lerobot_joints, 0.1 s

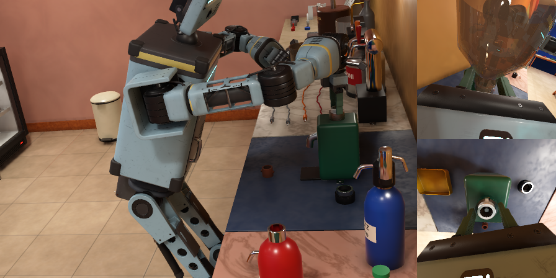R joints 115 7 -86 70 94 -96 49, 536 3 238, -1 1 -100, 25 -97 -1, 50. L joints 102 78 -96 130 38 12 43, 447 162 306, 48 -88 0, -88 -48 2, 44. Torso joints 459. Base. Camera 514 -1745 889, -21 90 -38, 98 17 -13
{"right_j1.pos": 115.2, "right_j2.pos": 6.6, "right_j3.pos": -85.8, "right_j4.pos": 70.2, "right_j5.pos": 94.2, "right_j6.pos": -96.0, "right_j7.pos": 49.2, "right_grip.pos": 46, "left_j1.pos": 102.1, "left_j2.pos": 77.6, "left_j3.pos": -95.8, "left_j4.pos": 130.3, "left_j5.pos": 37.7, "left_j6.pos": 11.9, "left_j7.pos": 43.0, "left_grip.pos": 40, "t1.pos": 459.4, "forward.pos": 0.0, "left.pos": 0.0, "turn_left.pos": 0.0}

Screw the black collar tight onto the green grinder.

{"right_j1.pos": 116.6, "right_j2.pos": 7.2, "right_j3.pos": -84.4, "right_j4.pos": 69.9, "right_j5.pos": 95.1, "right_j6.pos": -98.1, "right_j7.pos": 42.3, "right_grip.pos": 46, "left_j1.pos": 102.1, "left_j2.pos": 77.6, "left_j3.pos": -95.7, "left_j4.pos": 130.3, "left_j5.pos": 37.8, "left_j6.pos": 11.8, "left_j7.pos": 42.9, "left_grip.pos": 36, "t1.pos": 459.5, "forward.pos": 0.0, "left.pos": 0.1, "turn_left.pos": 0.0}
